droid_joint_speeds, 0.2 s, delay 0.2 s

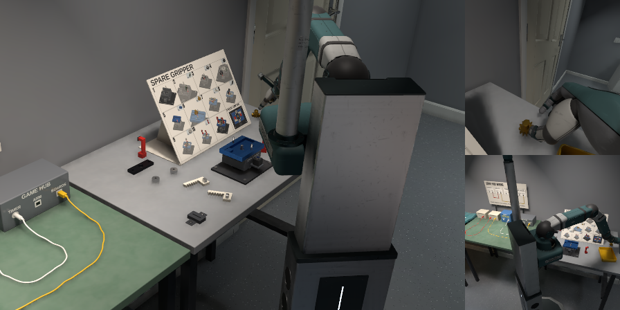R joints -1 76 72 -17 48, 782 44 57, 32 45 -83, 81 -58 0, 17, tips 15 24 124, 15 70 125, 6 43 74. Torso joints 828. Base. Camera -1306 515 1017, 86 -15 -49, -14 -99 6

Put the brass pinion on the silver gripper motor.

[-0.05, 0.23, -0.29, 0.06, 0.03, 0.82, 0.000, 0.000, 0.000, 0.000, 0.000, 0.000, 0.000, 0.000, 0.000, 0.000, 0.000, 0.000, 0.00]
